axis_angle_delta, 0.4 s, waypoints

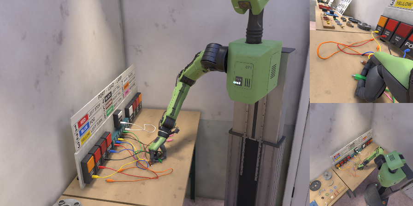R 228 -388 -5, 14 27 -95, 94 -34 4, 3, tips 18 32 105, 18 58 108, 7 43 74, -10 40 66. Base. Camera 1198 437 877, -70 -60 -39, -64 77 -4

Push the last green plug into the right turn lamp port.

position: 0.0 0.0 1.7; rotation: 0.50 -0.14 0.86 4.5; gripper: 0.0; thumb: 0.0 0.5 -0.1; index: 0.1 -0.6 -0.2; middle: 0.0 0.0 -0.5; ring: 0.0 0.0 -0.5
base: 0.0 0.0 0.0
